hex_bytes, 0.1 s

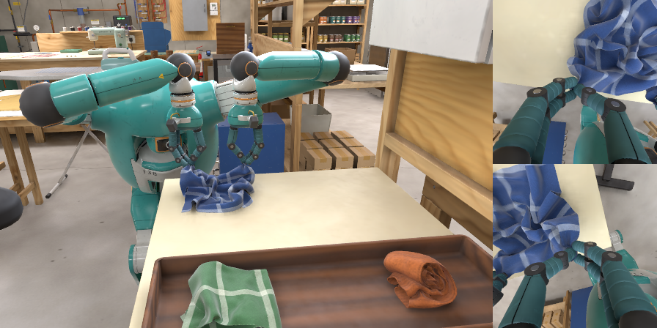R -155 348 852, 1 100 -1, -98 1 21, 0, tips 0 -7 146, 12 4 147, -12 5 147. L -4 348 870, 0 100 -1, -98 0 -22, 0, tips 0 7 145, 12 -4 147, -12 -4 147. Base. Camera 1219, 0 39 92, 100 1 0

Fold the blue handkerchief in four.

84F7F471F8628657FFFFF8008008008008008008008008008507A47317B28697E5FFF80080080080080E7FF80080E7FF800800800
